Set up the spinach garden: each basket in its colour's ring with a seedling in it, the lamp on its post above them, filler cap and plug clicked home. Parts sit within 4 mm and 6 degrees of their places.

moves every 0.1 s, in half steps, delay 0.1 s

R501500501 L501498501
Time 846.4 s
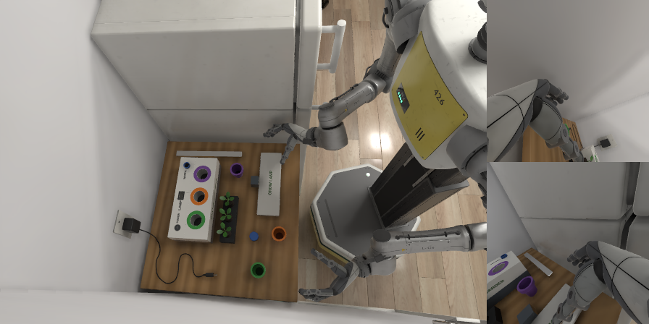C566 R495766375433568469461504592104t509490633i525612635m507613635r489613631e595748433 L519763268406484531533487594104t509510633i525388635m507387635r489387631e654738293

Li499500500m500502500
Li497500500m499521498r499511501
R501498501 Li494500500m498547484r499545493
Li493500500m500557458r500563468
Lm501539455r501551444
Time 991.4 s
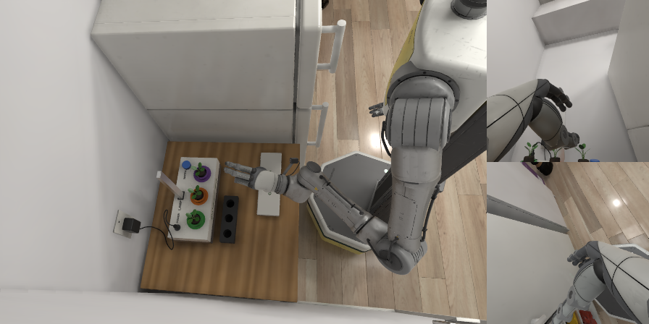C566 R600812435405529486516581556104t509490633i525612635m507613635r489613631e695712448 L462743348409516539530589534054t513484634i526414636m507414635r489456571e578735281

L538518521452514505500
L538518521453514504500
L538518521453516504500
L536520519452516502500
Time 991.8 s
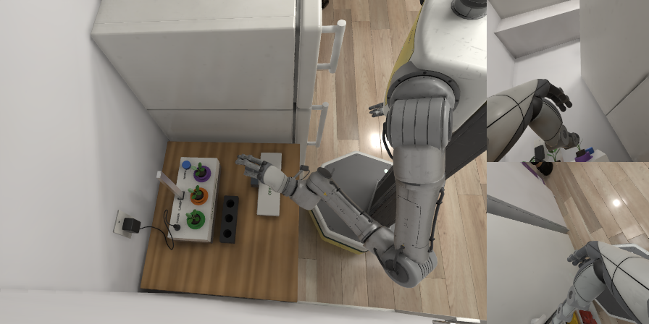C566 R600812435405529486516581556104t509490633i525612635m507613635r489613631e695712448 L471748353413529540529596495054t513484634i526414636m507414635r489456571e580729273

L535520518452516502500
L535522518452514502500e515478478
L532520518452516502500e519482485
L531520517452516502500e532492497
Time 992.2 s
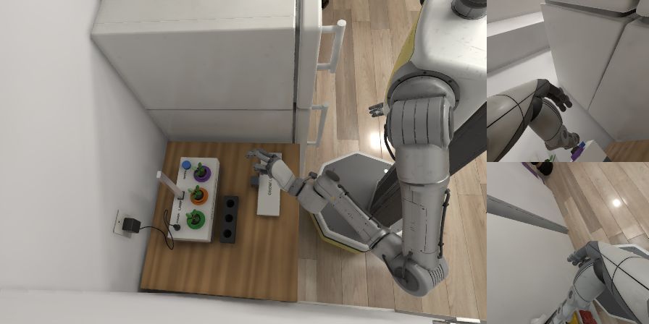C566 R600812435405529486516581556104t509490633i525612635m507613635r489613631e695712448 L479753356416541537525588459054t513484634i526414636m507414635r489456571e583725268

L529522516453516501500e556506521
L529522516453516501500
L528520514453518501500
L526522510452518500500
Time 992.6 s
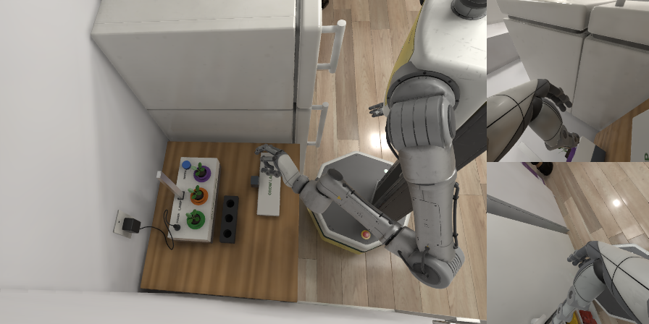C566 R600812435405529486516581556104t509490633i525612635m507613635r489613631e695712448 L485758359420551530517569429054t513484634i526414636m507414635r489456571e595726273

L523526507453516498500
L519530503453516495500
L514532499453518495500
L507532493453518495500e494516524
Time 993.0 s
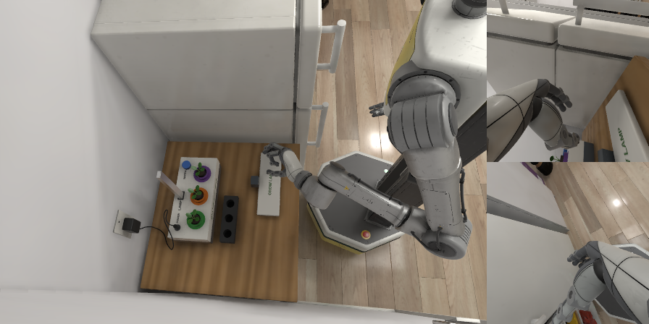C566 R600812436405529486516581556104t509490633i525612635m507613635r489613631e695712448 L490764360424561520508540409054t513484634i526414636m507414635r489456571e607732290

L501532484454518494500e481514512
L489532474459516495500e466512493
L480530466464514495500
L477524466474510496500
